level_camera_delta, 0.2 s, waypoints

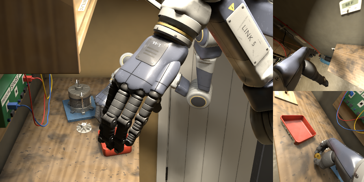R -109 798 1218, 1 100 0, -77 0 -64, 15, tips 15 30 124, 24 59 125, 6 62 125, -10 43 56, -22 42 51. L -6 326 496, -7 100 6, 66 1 75, 96, tips 15 12 123, 21 -106 124, 4 -106 125, -13 -107 122, -28 -104 102. Base. Camera 1678, 0 48 88, 100 0 0

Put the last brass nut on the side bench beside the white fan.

R500502500500500500486t501508498i500496498m500496498r500500500l501499501 L500499501499500500500 B500500500
